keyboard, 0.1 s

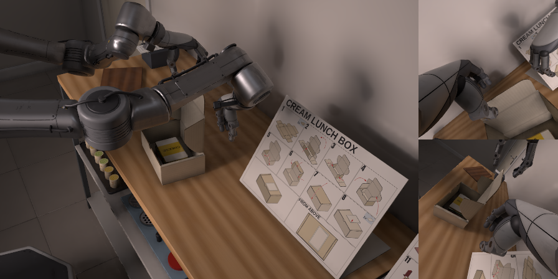R 55 714 977, 0 100 0, -31 0 95, 33, tips 15 26 134, 25 75 135, 6 76 135, -11 76 131. L -53 619 1142, 19 98 8, -90 21 -38, 57, tips 13 -14 134, 25 -87 135, 6 -87 135, -12 -88 131. Base. Camera 920, 0 60 80, 100 0 0

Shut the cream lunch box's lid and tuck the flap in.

R> x1 L> f1 x2 thumb 0 -2 0 index 0 2 0 middle 0 3 1 ring 0 2 0
